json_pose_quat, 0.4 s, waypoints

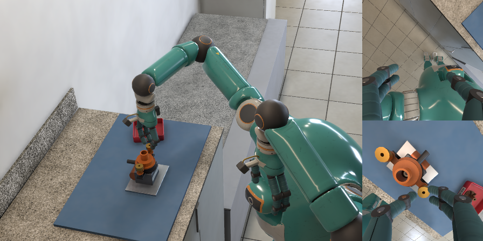R 350 -407 1057, 1 0 -100, 13 -99 0, 22, tips 0 -20 145, 12 18 146, -12 20 146. L 247 177 1301, 1 0 -100, 0 -100 0, 92, tips 0 55 145, 12 -54 147, -12 -54 147. Base. Camera 763 991 2288, -28 -73 -62, -91 40 -6
{"right": {"position": [0.350, -0.407, 1.057], "rotation": [0.000, 0.998, 0.067, 0.006], "gripper": 0.022, "thumb": [0.000, -0.020, 0.145], "index": [0.012, 0.018, 0.146], "middle": [-0.012, 0.020, 0.146]}, "left": {"position": [0.247, 0.177, 1.301], "rotation": [0.000, -1.000, 0.001, -0.005], "gripper": 0.092, "thumb": [0.000, 0.055, 0.145], "index": [0.012, -0.054, 0.147], "middle": [-0.012, -0.054, 0.147]}, "base": [0.000, 0.000, 0.000]}

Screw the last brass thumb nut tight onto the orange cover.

{"right": {"position": [0.349, -0.408, 1.058], "rotation": [0.001, 0.864, 0.503, 0.004], "gripper": 0.028, "thumb": [0.000, -0.023, 0.145], "index": [0.012, 0.022, 0.146], "middle": [-0.012, 0.022, 0.146]}, "left": {"position": [0.248, 0.177, 1.300], "rotation": [0.000, -1.000, 0.003, -0.005], "gripper": 0.093}}
